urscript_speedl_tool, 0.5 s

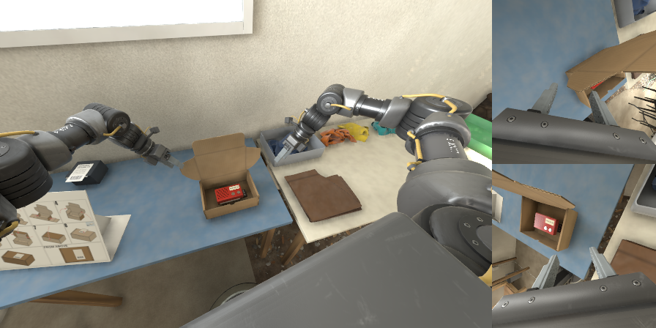R 152 501 500, -47 88 -9, 60 39 70, 59. L -295 509 460, 48 87 13, 83 -40 -38, 60. Base. Camera 1520, 0 74 68, 100 0 0

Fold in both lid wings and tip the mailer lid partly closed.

speedl(in_tool([0.171, 0.024, 0.057, 0.10, -0.06, -0.23]), a=5) # right
rq_move(118) # right
speedl(in_tool([0.000, 0.000, 0.000, 0.00, 0.00, 0.00]), a=5) # left
rq_move(115) # left
set_base([0.000, 0.000, 0.000])
